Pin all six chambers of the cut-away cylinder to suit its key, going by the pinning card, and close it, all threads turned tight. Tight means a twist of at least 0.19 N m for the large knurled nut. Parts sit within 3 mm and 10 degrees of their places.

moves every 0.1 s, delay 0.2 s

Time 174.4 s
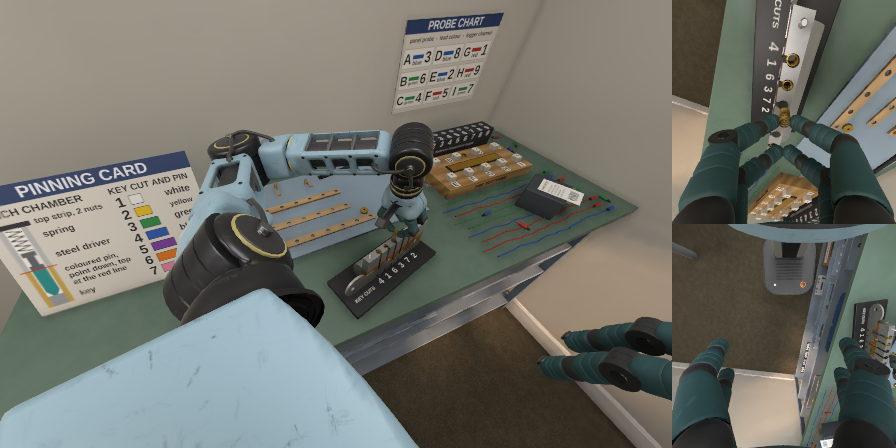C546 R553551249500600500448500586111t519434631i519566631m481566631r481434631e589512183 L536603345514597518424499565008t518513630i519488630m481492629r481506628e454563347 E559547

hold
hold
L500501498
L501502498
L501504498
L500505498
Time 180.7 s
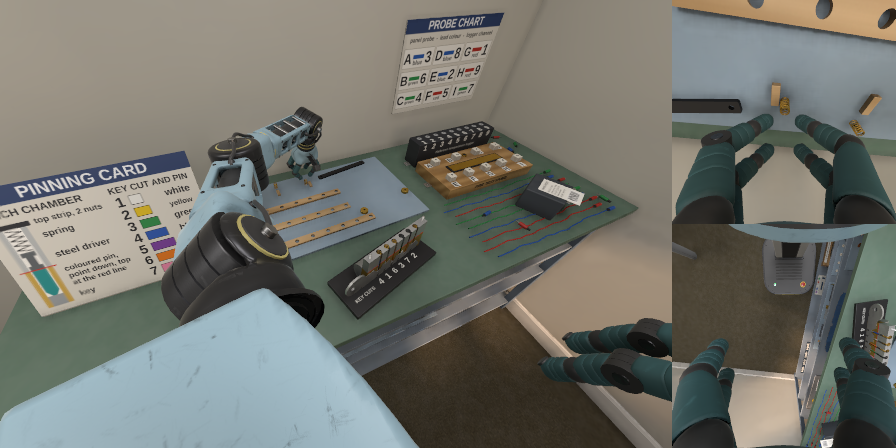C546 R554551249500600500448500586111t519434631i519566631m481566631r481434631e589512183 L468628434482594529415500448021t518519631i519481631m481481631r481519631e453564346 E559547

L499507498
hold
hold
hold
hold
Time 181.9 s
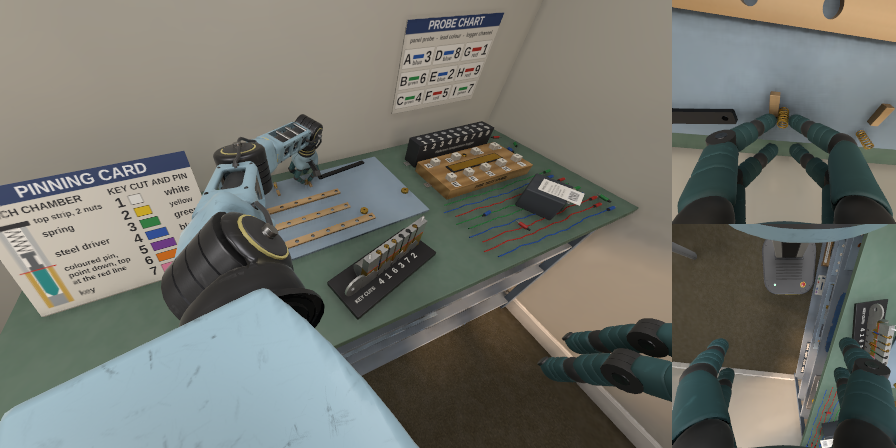C546 R554551249500600500449500586111t519434631i519566631m481566631r481434631e589512183 L468633434482594529415500448012t518512631i519484632m481486631r481513631e454566346 E559547

hold
hold
Lt500498500
hold
Li500509497
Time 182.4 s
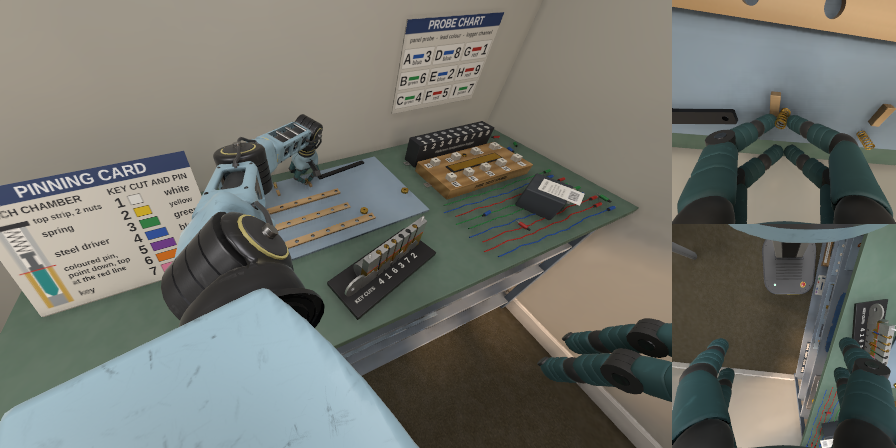C547 R557552248500600500448500586111t519434631i519566631m481566631r481434631e593513182 L471634433482594529415500448009t518510629i519485631m481492628r481508628e458568345 E559547

hold
Lt500499499i500508497m500499500r500501500
Lt500503500i500503498m500495501r500505501
Lt500507501i500498500m500491503r500509503
Lt500508502i500497500m500490503r500510503
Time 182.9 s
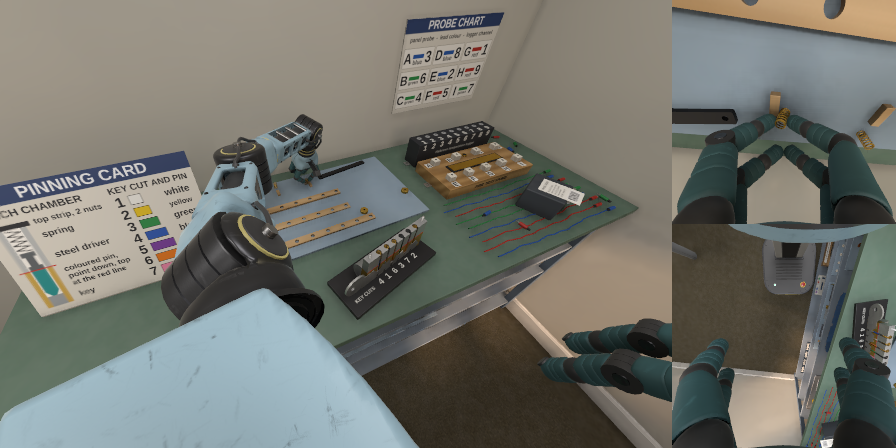C546 R554551249500600500449500586111t519434631i519566631m481566631r481434631e589512182 L468633434482594529415500448010t518510630i519484631m481492628r481508628e454566346 E559547

Li500496500
Li500498500
hold
Lr500501500
hold
hold
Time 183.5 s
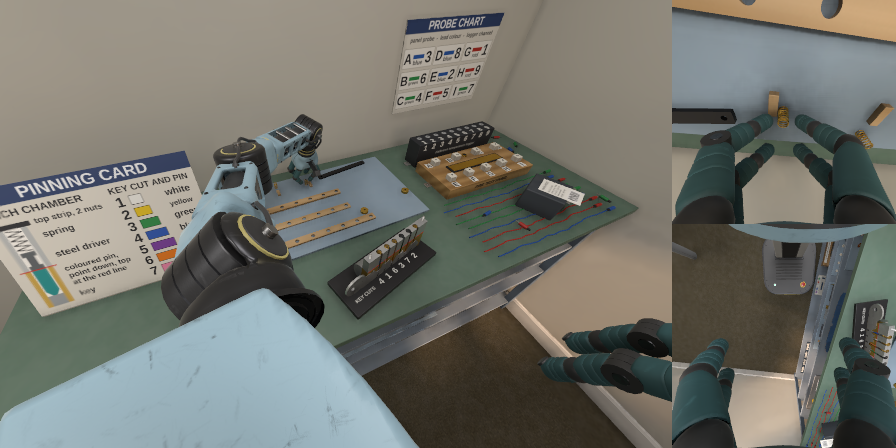C546 R554551249500600500449500586111t519434631i519566631m481566631r481434631e589512183 L468633434482594529415500448022t518519632i519481631m481481631r481519631e455566346 E559547

L499498498501493500500
L499497497501487500500
L499497497501481500500
L500498497500480500500
L499499497500484500500
hold
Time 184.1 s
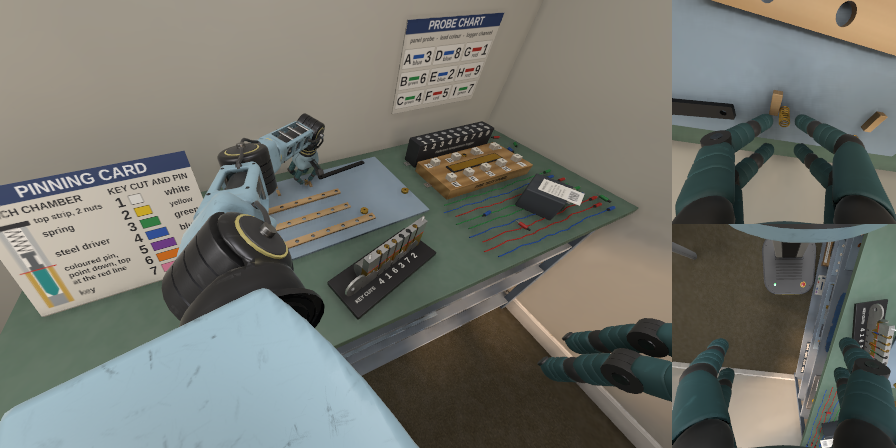C546 R554551249500600500448500586111t519434631i519566631m481566631r481434631e589512183 L468632433479594527421500439022t518519632i519481631m481481631r481519631e456567346 E559547

hold
hold
hold
hold
Lt500494499i500505500m500505500r500495500
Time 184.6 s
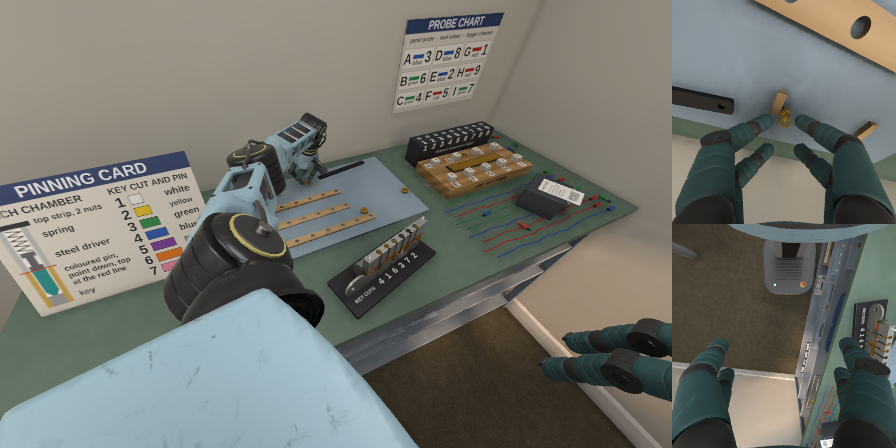C546 R553551249500600500448500586111t519434631i519566631m481566631r481434631e589512183 L467632433476594524430500429022t518519632i519481631m481481631r481519631e460568347 E559547

L499499499
Lt500494500i500505500m500506500r500495500
Li500505500m500505500r500495500
Lt500497499i500505498m500506498r500494498
Lt501495498i500509497m500508497r500491497
Li500507497r500493497
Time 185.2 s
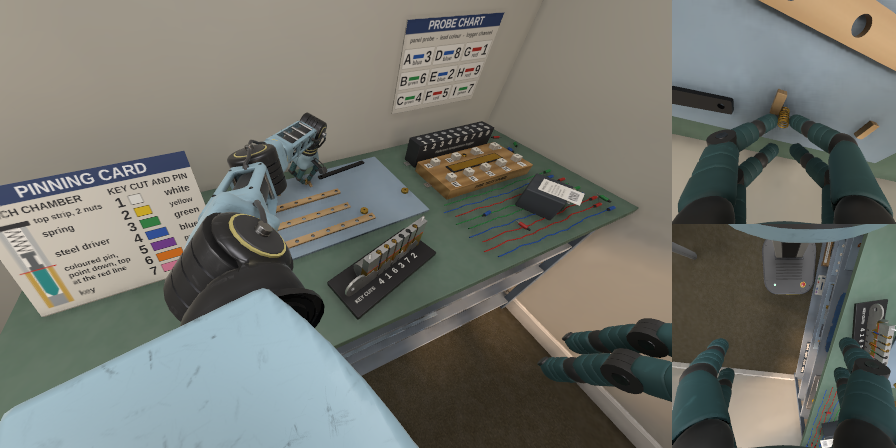C546 R554551249500600500449500586111t519434631i519566631m481566631r481434631e589512183 L467633433476594524430500429011t518513631i519486631m481486631r481514631e461568347 E559547

Lt500494498i500508497m500505498r500495498
hold
hold
L499498498
hold
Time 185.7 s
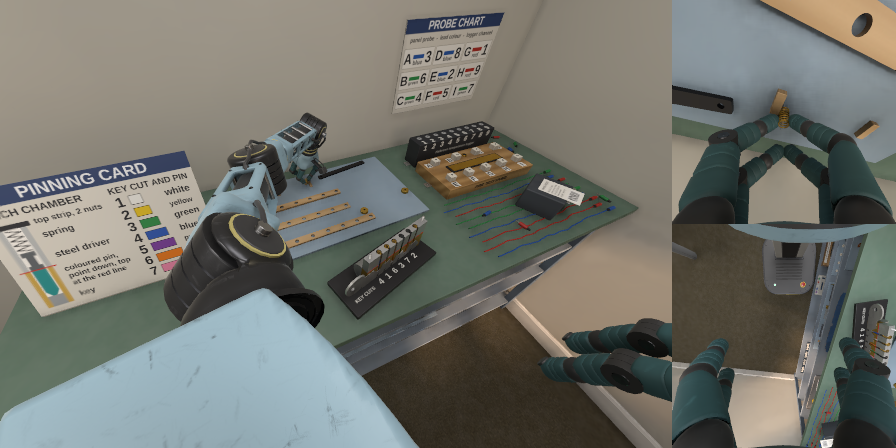C546 R554551249500600500448500586111t519434631i519566631m481566631r481434631e589512183 L467633433476594524430500429007t518511631i519488631m481493629r481507629e461568347 E559547

hold
L500498498t500498499i500504499m500501500r500499500
L500498497t500501500i500501500m500499500r500499500
Lt500502500i500498500m500498500r500502500
Lt500504500i500496500m500496500r500504500
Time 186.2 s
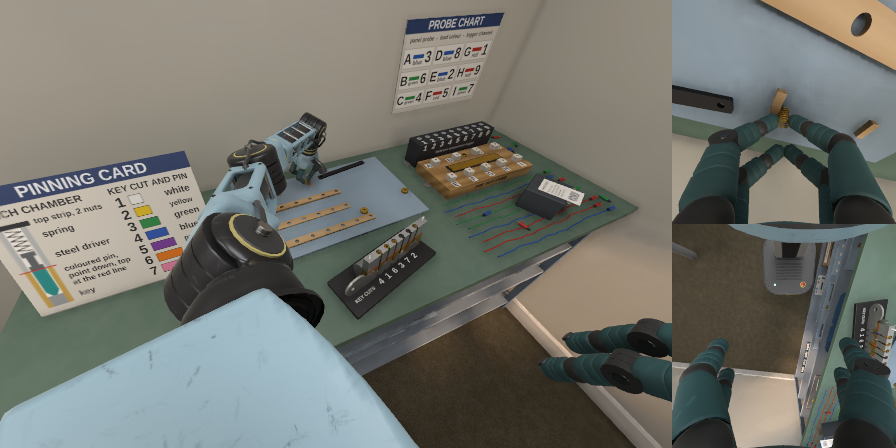C546 R554551249500600500449500586111t519434631i519566631m481566631r481434631e589512183 L467632433476594524430500429007t518511631i519488631m481493629r481507629e460568347 E559547

Lt500506500i500493500m500492501r500508501
L500499498i500495500m500492501r500509501
Lm500493501r500507501
Lm500495501r500505501
hold
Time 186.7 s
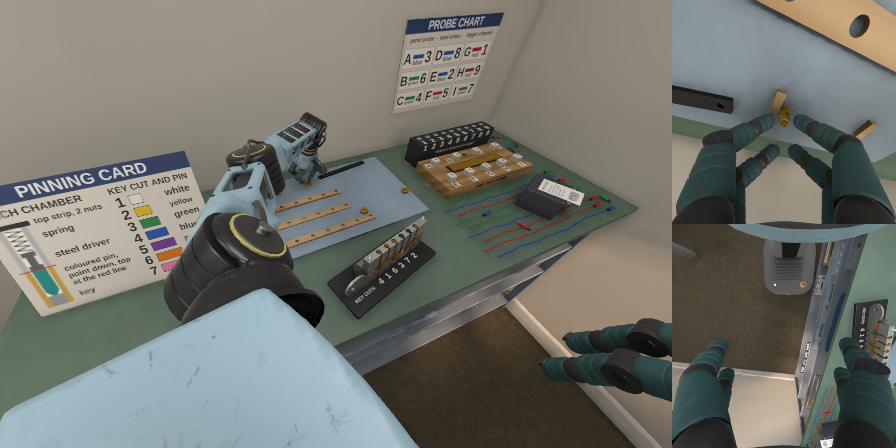C546 R554551249500600500449500586111t519434631i519566631m481566631r481434631e589512183 L467632433476594524430500429018t518517631i519483631m481487630r481512630e460568347 E559547

hold
L499499499
L498499499
hold
hold
